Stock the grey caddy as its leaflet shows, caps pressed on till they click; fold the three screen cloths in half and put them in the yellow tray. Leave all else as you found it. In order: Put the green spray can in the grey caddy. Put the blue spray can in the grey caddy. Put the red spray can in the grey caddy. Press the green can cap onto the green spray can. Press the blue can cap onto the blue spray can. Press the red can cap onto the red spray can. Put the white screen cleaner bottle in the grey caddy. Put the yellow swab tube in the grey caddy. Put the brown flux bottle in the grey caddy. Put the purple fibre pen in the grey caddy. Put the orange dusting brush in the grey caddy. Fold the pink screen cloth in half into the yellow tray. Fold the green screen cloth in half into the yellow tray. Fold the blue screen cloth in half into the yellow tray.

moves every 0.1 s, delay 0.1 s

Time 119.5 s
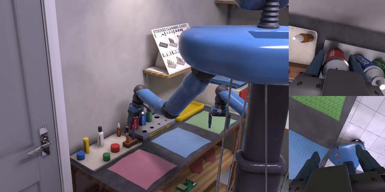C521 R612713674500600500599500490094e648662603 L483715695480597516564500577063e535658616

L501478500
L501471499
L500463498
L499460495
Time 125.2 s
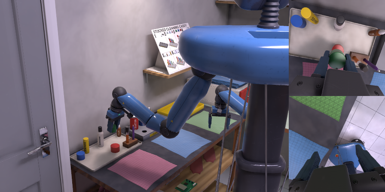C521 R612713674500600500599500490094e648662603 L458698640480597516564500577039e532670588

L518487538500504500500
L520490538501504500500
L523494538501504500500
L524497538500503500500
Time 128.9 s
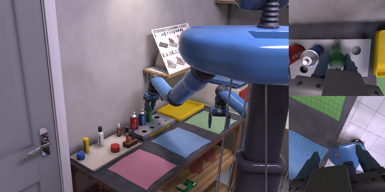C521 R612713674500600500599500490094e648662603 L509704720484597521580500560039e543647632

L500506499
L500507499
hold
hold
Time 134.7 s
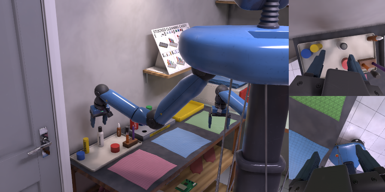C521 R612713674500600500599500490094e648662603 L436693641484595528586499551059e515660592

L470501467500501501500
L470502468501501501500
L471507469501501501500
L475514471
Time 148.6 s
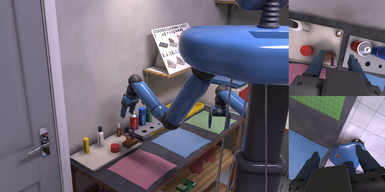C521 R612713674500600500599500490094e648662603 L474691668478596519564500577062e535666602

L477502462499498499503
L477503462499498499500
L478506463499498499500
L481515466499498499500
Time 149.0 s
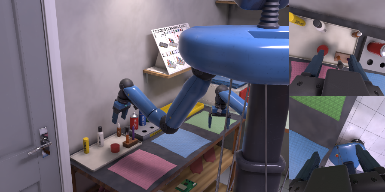C521 R612713674500600500599500490094e648662603 L464692651479596517562499579065e532668595

L485525471499498499500
L492535481499499500500
L498540491499499501504
L502542496
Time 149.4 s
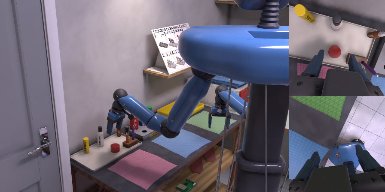C521 R612713674500600500599500490094e648662603 L458705641480597516560500580065e533670588

L503540497500500500500
L502534498
L502526498500500500497
L502521498
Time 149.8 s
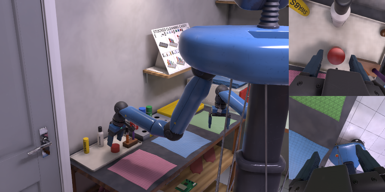C521 R612713674500600500599500490094e648662603 L459721640480597515560500580069e536672586

L501517499
L501514499500500501507
L501512499
L501507500
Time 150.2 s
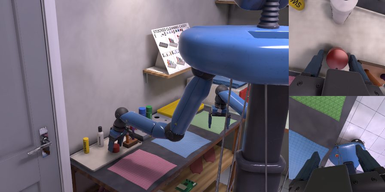C521 R612713674500600500599500490094e648662603 L460729639479597515560500580066e538673585

hold
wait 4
L500500500500500500460
L500500500500500500460
L500499500500500500460
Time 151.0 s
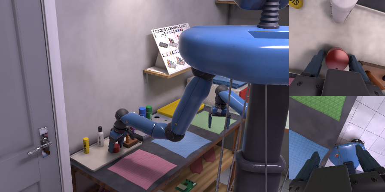C521 R612713674500600500599500490094e648662603 L460730639479597515560500580066e538673585

L500499500501500500460
L500499500501500500460
L500500499500500500490
L500500499499500500490
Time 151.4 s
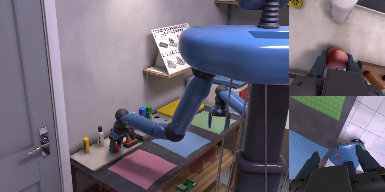C521 R612713674500600500599500490094e648662603 L460730639479596516560500580051e538673584

L500500500500500500490
hold
hold
hold
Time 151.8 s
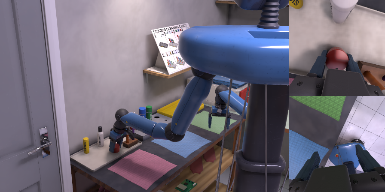C521 R612713674500600500599500490094e648662603 L460730639479596516560500580050e538673585

hold
L499494500
L499488501
L497480502
L496472504
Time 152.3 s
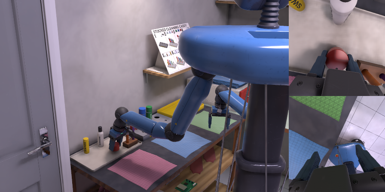C521 R612713674500600500599500490094e648662603 L459726639479596516560500580050e538673585

L495465504
L494460505
L494459505
L494459506
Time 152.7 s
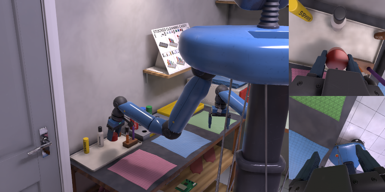C521 R612713674500600500599500490094e648662603 L457710641479596516560500580050e534671587

L497460509
L500462514
L507470522
L515480530500501500500
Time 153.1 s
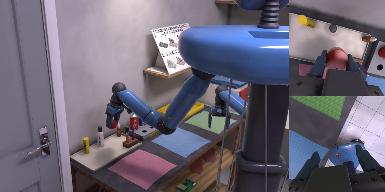C521 R612713674500600500599500490094e648662603 L456693646479596516560500580050e529667592

L520489534500502500500
L521495536
L522498536500501500500
L523498536
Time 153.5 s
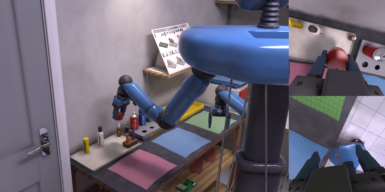C521 R612713674500600500599500490094e648662603 L465689662479597516561500579050e529665600

L523498535500501500500
L522498535500502500500
L522497536
L522498536501501499500
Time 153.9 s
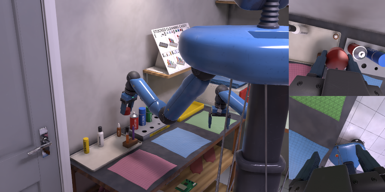C521 R612713674500600500599500490094e648662603 L475688677479597516563501578050e532662608

L521499534501501500500
L520503531
L514510521500501500500
L506516510
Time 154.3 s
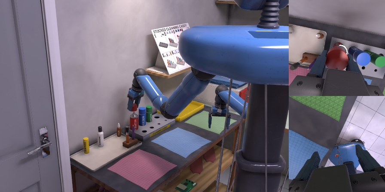C521 R612713674500600500599500490094e648662603 L484689692480597516564501577050e534658616

L502516503
L500512500
L500509499
L500507500
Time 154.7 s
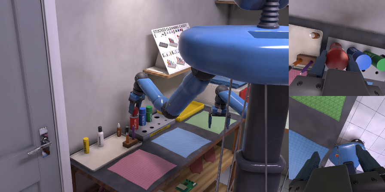C521 R612713674500600500599500490094e648662603 L485696693480597517564500577050e536658616

L500504500
hold
L500500499
hold
hold
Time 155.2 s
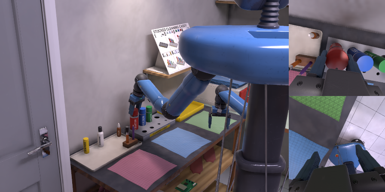C521 R612713674500600500599500490094e648662603 L485697693480597517564500577050e536659616

L500500500
L500501500
L500503500
L501504500
L501504500
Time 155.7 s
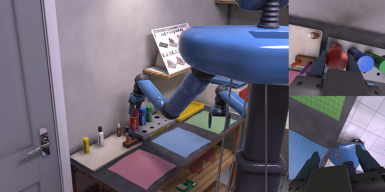C521 R612713674500600500599500490094e648662603 L485698693480597517564500577050e536659616

L500504500
L500504499
L500505499
L500505500
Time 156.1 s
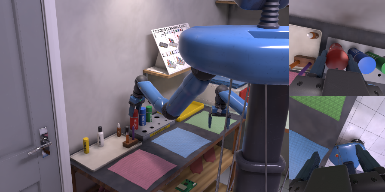C521 R612713674500600500599500490094e648662603 L485700693480597517564500577050e536659616

L500507500
L500508500
hold
hold
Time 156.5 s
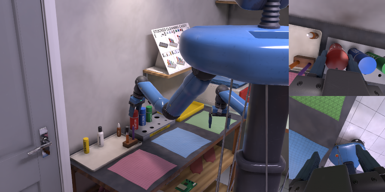C521 R613713674500600500599500490094e648662603 L485700693479596517564500577050e536659615

hold
L500505499
L500503499
L500501500
L500498500
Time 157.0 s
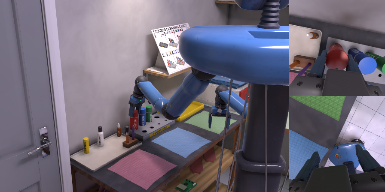C521 R613713674500600500599500490094e648662603 L485700693480596517564500577050e536659615

L500496500
L500495499
L500495499
hold
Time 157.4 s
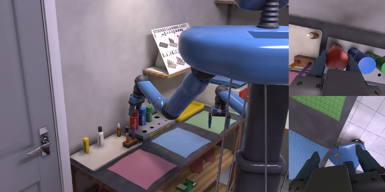C521 R612713674500600500599500490094e648662603 L485700693480597517564500577050e536659616

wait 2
L501500500
L501502500
L500503500
L500502499500500500514
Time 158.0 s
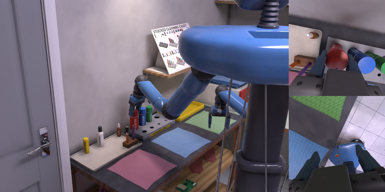C521 R612713674500600500599500490094e648662603 L485700693480597517564500577050e536659616

L500501499500500500511
hold
hold
hold
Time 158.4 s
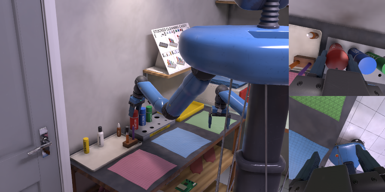C521 R612713674500600500599500490094e648662603 L485700693480597517564500577050e536659616

hold
hold
hold
L501494500
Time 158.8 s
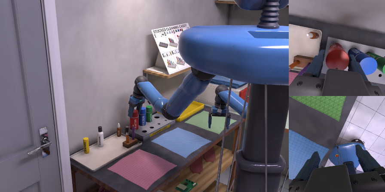C521 R612713674500600500599500490094e648662603 L485701693480597516564500577061e536659615

L501487500
L501478499
L499472497501500500503
L490474489502500502500
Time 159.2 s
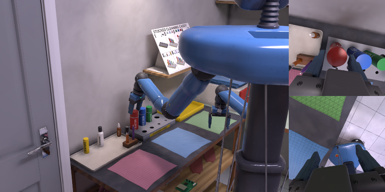C521 R612713674500600500599500490094e648662603 L485694693480597517564500577061e536659616

L480481479503500504500
L473492472505500506500
L469500469506500507494
L468504469505500507500
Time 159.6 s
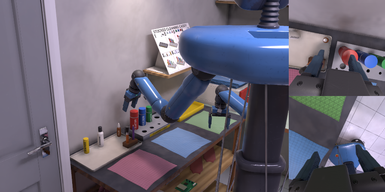C521 R612713674500600500599500490094e648662603 L476687683473594523564500576064e534661611

L468505469505500507500
L468505469505500507504
L468504468506499507500
L468503468506499507500
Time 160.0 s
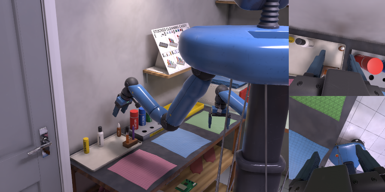C521 R612713674500600500599500490094e648662603 L461689670464588530565500576058e534667600

L468504468505500507500
L469506469505500507500
L469509471506500507500
L472519477505500506503
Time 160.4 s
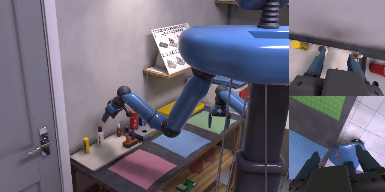C521 R612713674500600500599500490094e648662603 L447692656455581538564500577058e534670590

L477529485503500505500
L484536494502500503500
L490538502
L495534505500499500494
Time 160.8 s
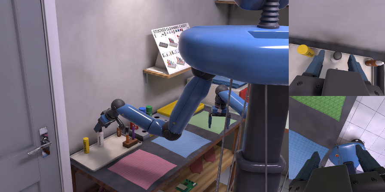C521 R612713674500600500599500490094e648662603 L438705651451577542565500576061e534672585

L497526505
L498521504
L498517503500500500505
L498514502
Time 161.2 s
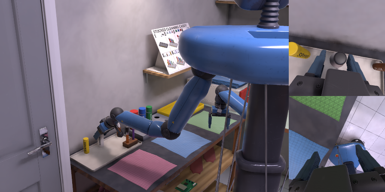C521 R612713674500600500599500490094e648662603 L436717653451577541564500577056e533671586

L499512502
L500507501
hold
hold
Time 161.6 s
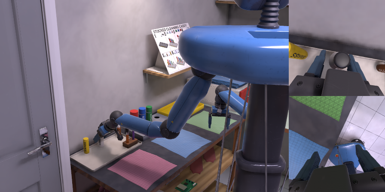C521 R612713674500600500599500490094e648662603 L436721654451577541564500577056e532670587

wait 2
L500500500500500500460
L500500500500500500460
L500499500500500500460
L500499500
L500500500500500500460
L500500500500500500461
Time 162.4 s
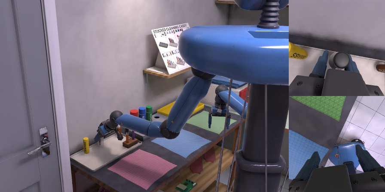C521 R612713674500600500599500490094e648662603 L436721654451577541564500577039e532670587

hold
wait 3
L500495499
L501489499
L502480498
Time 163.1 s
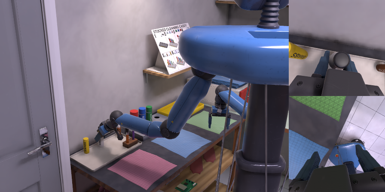C521 R612713674500600500599500490094e648662603 L436720653451577541564500577038e532671587

L506475495
L517477486
L527484478
L532491474
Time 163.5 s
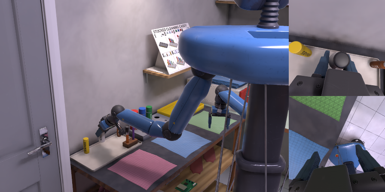C521 R612713674500600500599500490094e648662603 L440711650451577541564500577038e536672584

L534496473
L534498472
L534499473
L536499475
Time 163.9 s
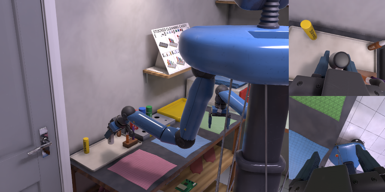C521 R612713674500600500599500490094e648662603 L454708639451577541564500577038e551677574

L537498478
L539498487500501500500
L541499497
L540500511
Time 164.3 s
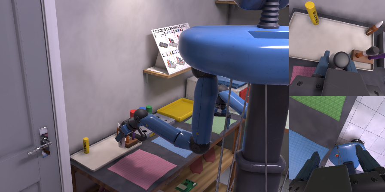C521 R612713674500600500599500490094e648662603 L470707630451577541564500577038e566679565

L536500522
L532499529500501500500
L529500533
L528500534501501500500
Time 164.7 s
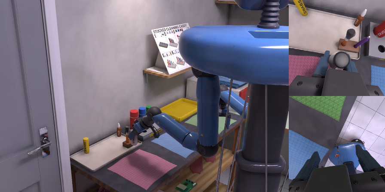C521 R612713674500600500599500490094e648662603 L487707638451577541565500576038e572678559

L528500534
L528500534500502500500
L528499534
L527499534
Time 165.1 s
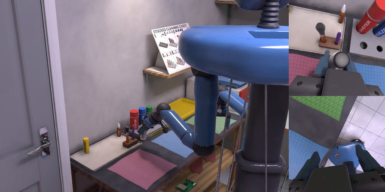C521 R612713674500600500599500490094e648662603 L499707653451576542566501575038e568678561

L526499535
L524500537
L522500538
L520500538
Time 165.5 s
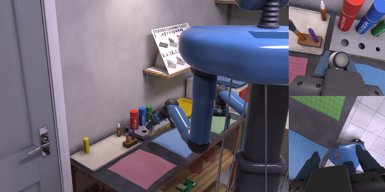C521 R612713674500600500599500490094e648662603 L511707668451576542566501575038e563679569

L519500539
L517499540
L515499541500500499500
L514500541
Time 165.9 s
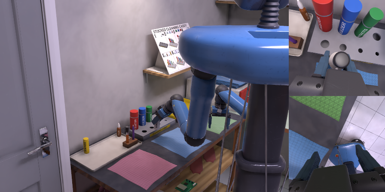C521 R612713674500600500599500490094e648662603 L519708686451576542566501575038e561677583

L513500542
L512499541501499500500
L513499541
L513499541
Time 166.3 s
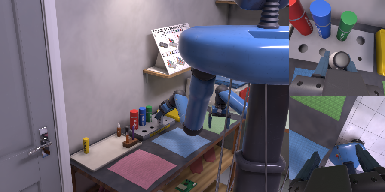C521 R612713674500600500599500490094e648662603 L525708704451577542565500576038e561672601

L511499541500500500500
L505500541
L497500540500499499500
L487500533
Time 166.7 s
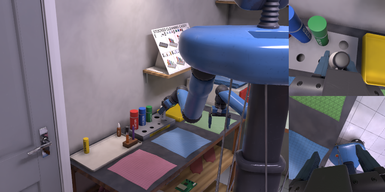C521 R612713674500600500599500490094e648662603 L529708723451577541565501576038e562662619

L481500524
L482501514
L486501509
L492503505
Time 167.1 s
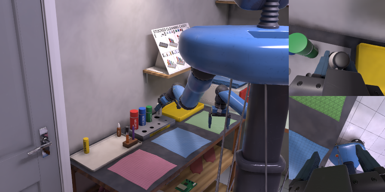C521 R612713674500600500599500490094e648662603 L523709734451577541564500577038e559651631

L497505502
L499504500
hold
L500499500
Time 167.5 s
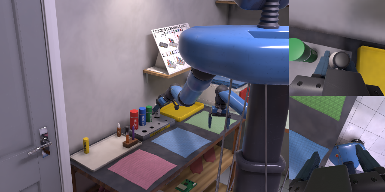C521 R612713674500600500599500490094e648662603 L521711736451577541564500577038e557648634

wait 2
L499500500
L499501501
L499503501
L499505500
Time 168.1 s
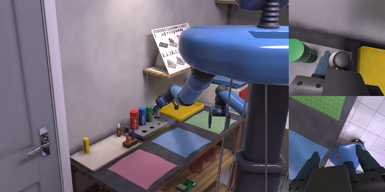C521 R612713674500600500599500490094e648662603 L520711736451577541564500577038e557648635

L499506500
L500506500
L500504500
L500502500
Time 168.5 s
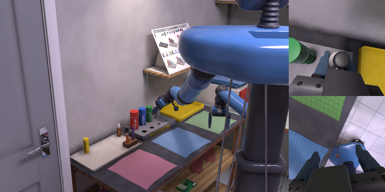C521 R612713674500600500599500490094e648662603 L520714736451577541564500577038e557646636

hold
hold
hold
L500501499
L500503499
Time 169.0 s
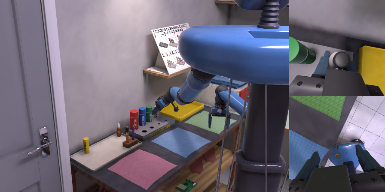C521 R612713674500600500599500490094e648662603 L520715736451577541564500577038e557646636

L500506500
L500508500
L500509500
L500508500
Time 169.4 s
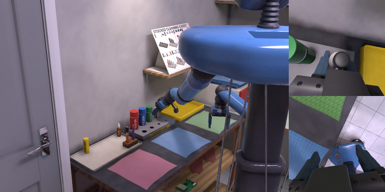C521 R612713674500600500599500490094e648662603 L520717736451577541564500577038e557644638

L501506499
L501503499
hold
L500501500
